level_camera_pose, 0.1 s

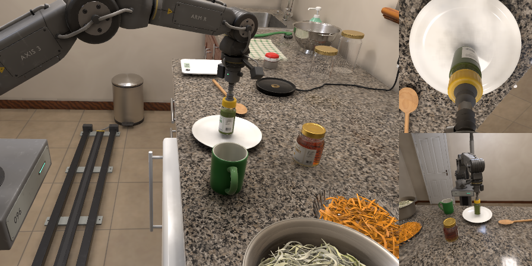R 106 390 853, 0 100 0, -70 0 -72, 0. Base. Camera 510, 3 51 86, 100 -6 0
R527597463500600500430500428000 B500500500

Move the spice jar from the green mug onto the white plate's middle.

R526600463
